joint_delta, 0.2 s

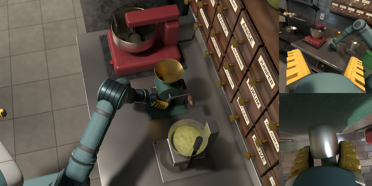R joints 27 45 -15 102 64 -56 -25, 450 -641 60, 0 -89 -45, 100 -1 0, 62. L joints 0 12 -5 136 91 62 37, 442 45 329, 32 -94 -9, -93 -33 14, 87. Torso joints 150. Camera -298 -351 1529, 47 -11 -87, -22 -98 0

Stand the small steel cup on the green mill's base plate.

R504504499492498506499490 L500501500499501499500501
